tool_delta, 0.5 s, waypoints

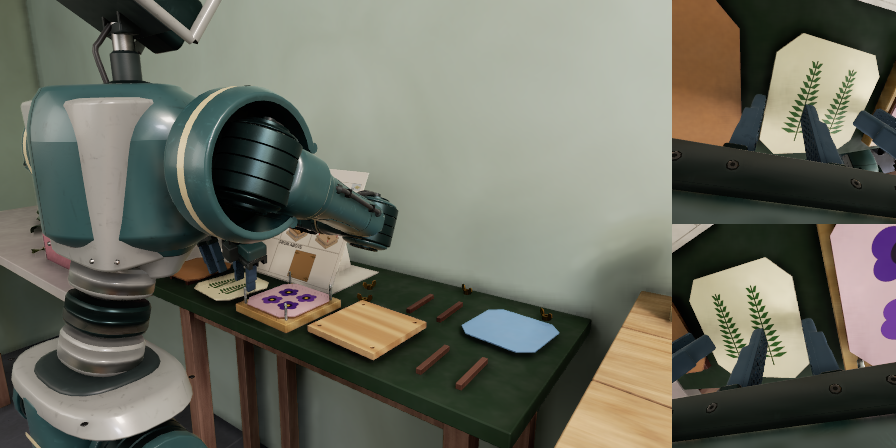R -214 392 1035, -9 94 31, 66 30 -69, 37. L -299 393 1125, 30 95 -12, 66 -30 -69, 38. Base. Camera 434, 0 25 97, 100 2 0

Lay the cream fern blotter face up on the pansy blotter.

R497501517500501500500 L498500516500500500500 B500500500
